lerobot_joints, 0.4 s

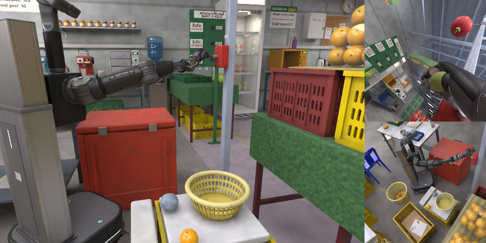R joints 113 42 62 46 -67 14 -10, 774 -322 991, 94 -8 -34, 35 9 93, 0, tips 19 53 110, 26 66 113, 7 63 115, -11 43 53, -26 43 54. Torso joints 495. Camera -470 -947 969, 82 51 -26, 53 -85 -1
{"j1.pos": 112.8, "j2.pos": 42.0, "j3.pos": 62.1, "j4.pos": 45.5, "j5.pos": -67.2, "j6.pos": 13.6, "j7.pos": -9.7, "grip.pos": 0, "thumb_x.pos": 19.1, "thumb_y.pos": 52.5, "thumb_z.pos": 110.0, "index_x.pos": 25.9, "index_y.pos": 66.0, "index_z.pos": 112.7, "middle_x.pos": 7.0, "middle_y.pos": 62.6, "middle_z.pos": 114.8, "ring_x.pos": -10.5, "ring_y.pos": 43.1, "ring_z.pos": 52.6, "little_x.pos": -25.8, "little_y.pos": 42.5, "little_z.pos": 54.1, "t1.pos": 495.0}

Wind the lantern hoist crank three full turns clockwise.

{"j1.pos": 125.5, "j2.pos": 50.7, "j3.pos": 59.1, "j4.pos": 52.5, "j5.pos": -92.9, "j6.pos": 5.3, "j7.pos": 14.5, "grip.pos": 0, "thumb_x.pos": 20.3, "thumb_y.pos": 63.0, "thumb_z.pos": 105.0, "index_x.pos": 25.5, "index_y.pos": 64.9, "index_z.pos": 113.0, "middle_x.pos": 6.4, "middle_y.pos": 58.2, "middle_z.pos": 113.6, "ring_x.pos": -10.9, "ring_y.pos": 43.5, "ring_z.pos": 54.3, "little_x.pos": -25.7, "little_y.pos": 42.5, "little_z.pos": 54.1, "t1.pos": 503.8}
